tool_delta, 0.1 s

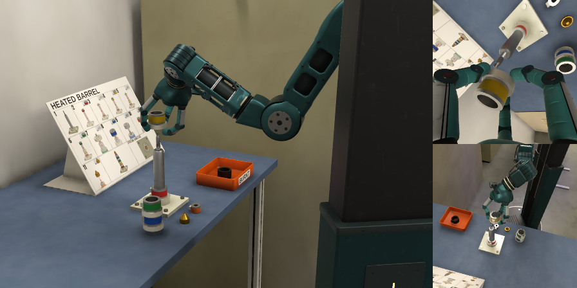R -144 415 1370, -33 91 26, -18 21 -96, 41, tips 0 -34 152, 15 9 147, -30 17 152. Base. Camera 652, 0 32 95, 100 0 0

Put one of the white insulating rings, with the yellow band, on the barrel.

R503488513501500502485t500513496i499500500m516491495 B500500500
